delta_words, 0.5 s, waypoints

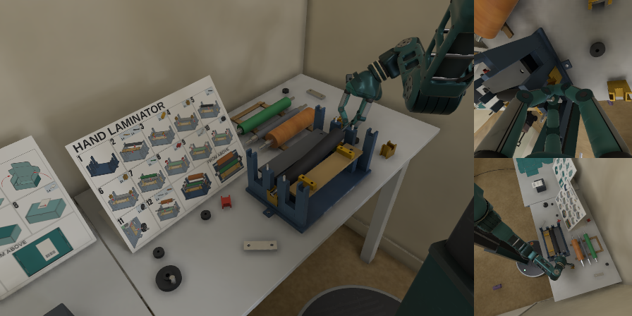R 285 587 782, -32 91 -28, 91 21 -35, 0, tips 0 -4 152, 7 4 152, -4 2 152. Base. Camera 695, -5 66 75, 100 7 0

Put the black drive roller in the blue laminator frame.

R right 5 down 56 away 4 tipaway 0 open 52t500533474i463478462m538478460 B500500500
